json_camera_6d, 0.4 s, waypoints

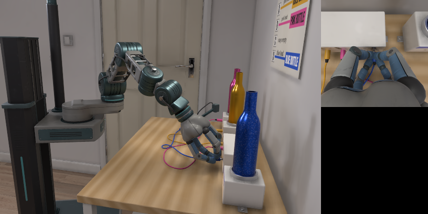R 182 162 854, 60 80 5, -71 55 -44, 9, tips 0 -11 153, 7 0 152, 0 17 156, -18 0 156. Base. Camera 409, 2 -97 -24
{"arm": {"position": [0.182, 0.162, 0.854], "rotation": [0.382, -0.227, -0.896, -0.706, 0.554, -0.441], "gripper": 0.009, "thumb": [0.000, -0.011, 0.153], "index": [0.007, 0.000, 0.152], "middle": [0.000, 0.017, 0.156], "ring": [-0.018, 0.000, 0.156]}, "base": [0.000, 0.000, 0.000]}

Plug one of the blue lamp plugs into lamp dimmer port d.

{"arm": {"position": [0.194, 0.162, 0.855], "rotation": [0.381, -0.229, -0.896, -0.704, 0.555, -0.442], "gripper": 0.000, "thumb": [0.000, -0.002, 0.147], "index": [-0.007, 0.000, 0.141], "middle": [0.000, -0.008, 0.140], "ring": [0.009, 0.000, 0.140]}, "base": [0.000, 0.000, 0.000]}
